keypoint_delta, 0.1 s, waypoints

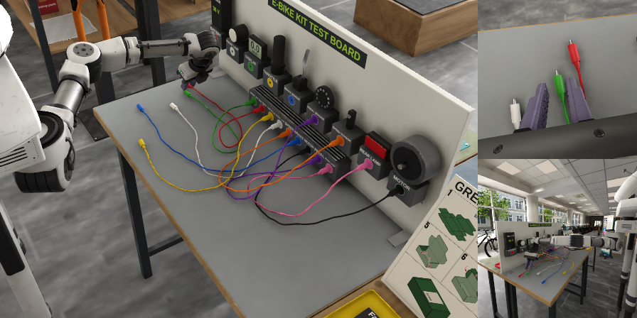R -165 987 1472, -33 87 37, 76 0 66, 25. Base. Camera 1036, 0 67 75, 100 0 0

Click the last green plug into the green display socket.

R499510499502500502502500502 B500500500
